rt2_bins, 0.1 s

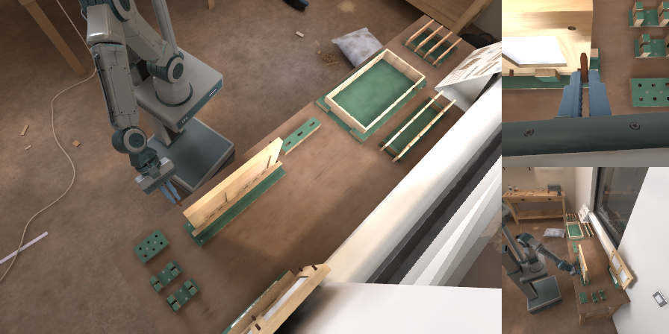R 460 -385 231, 63 -14 -76, -16 -99 5, 7. Base. Camera 755 -457 1041, -19 34 -92, 81 59 5

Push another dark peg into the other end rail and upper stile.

0 135 130 128 129 125 126 254 128 128 128
